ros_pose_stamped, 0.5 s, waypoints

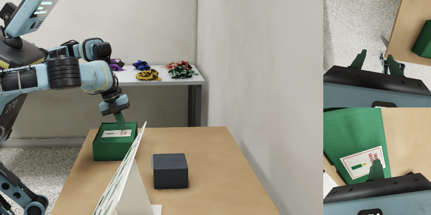R 538 -24 102, 31 0 -95, 95 -1 31, 0. L 433 317 162, 7 0 -100, -1 -100 0, 60. Base. Camera 680 -1402 582, 1 96 -28, 100 -1 -1
right_pose: {position: {x: 0.5379, y: -0.0240, z: 0.1017}, orientation: {x: 0.701, y: 0.695, z: 0.111, w: 0.112}}
right_gripper: {position: 0.0000}
left_pose: {position: {x: 0.4326, y: 0.3166, z: 0.1624}, orientation: {x: 0.999, y: -0.005, z: 0.034, w: 0.000}}
left_gripper: {position: 0.0596}
base: {forward: 0.0000, left: 0.0000, turn_left: 0.000}

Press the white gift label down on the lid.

right_pose: {position: {x: 0.5155, y: -0.0237, z: 0.0832}, orientation: {x: 0.705, y: 0.700, z: 0.077, w: 0.079}}
left_pose: {position: {x: 0.4322, y: 0.3164, z: 0.1628}, orientation: {x: 0.999, y: -0.005, z: 0.035, w: 0.000}}
base: {forward: -0.0001, left: 0.0000, turn_left: 0.000}
